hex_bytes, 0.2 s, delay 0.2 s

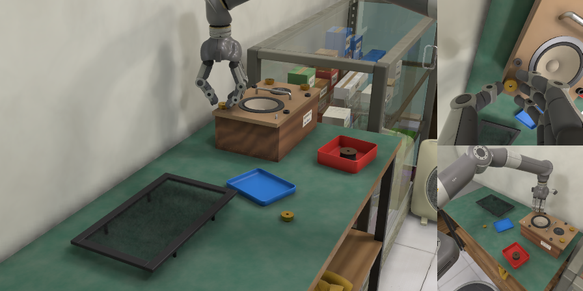R 7 528 1501, 3 100 0, 99 -3 -13, 32, tips 0 -26 175, 30 20 176, 0 29 178, -30 20 176. Base. Camera 683, 0 41 91, 100 1 0

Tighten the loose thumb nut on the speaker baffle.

7F47FF8017FF82B2C1C9E80080080080080A80C80080080080081280C800800800
